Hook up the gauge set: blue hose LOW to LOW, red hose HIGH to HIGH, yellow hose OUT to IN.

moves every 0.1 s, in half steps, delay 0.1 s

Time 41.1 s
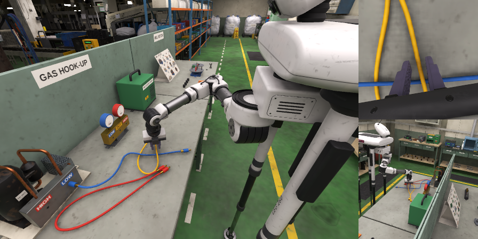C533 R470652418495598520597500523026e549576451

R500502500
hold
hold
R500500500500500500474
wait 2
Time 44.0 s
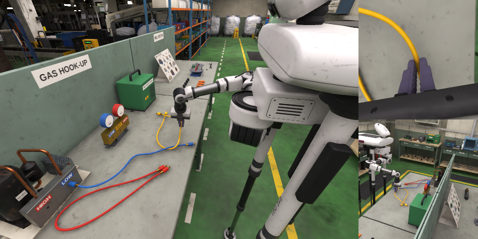C533 R508645462504598521598500482007e593570446

R549476564500512500500e535488483
R545468564
R539464565500500500500
R536468568500494500500
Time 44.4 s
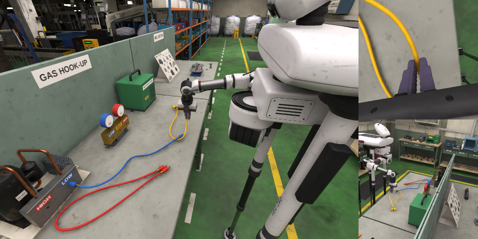C533 R518639476505598520597500475007e601568442

R533486572500484500500
R529506573502476499500
R521520561502476499500
R512522545502480499500
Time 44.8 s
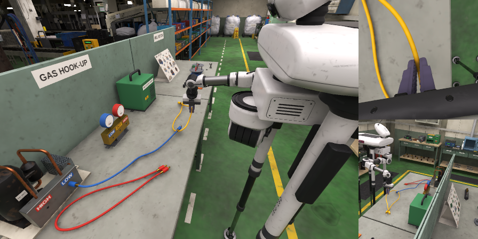C533 R524637491503598521599500488007e604567440

R505514524500488500500
R500506508500496500500
hold
hold
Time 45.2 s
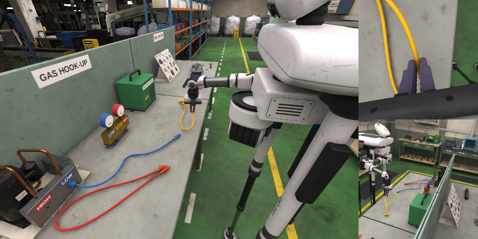C533 R525640495501598521600500495007e603569441

hold
hold
hold
hold
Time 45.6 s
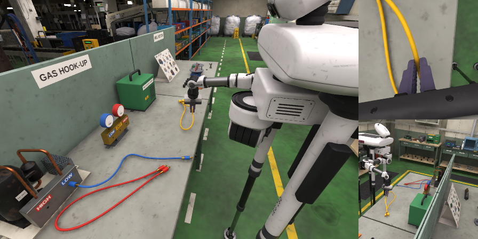C533 R525640495501598521600500495007e603569441

hold
hold
hold
R494504495500488500500
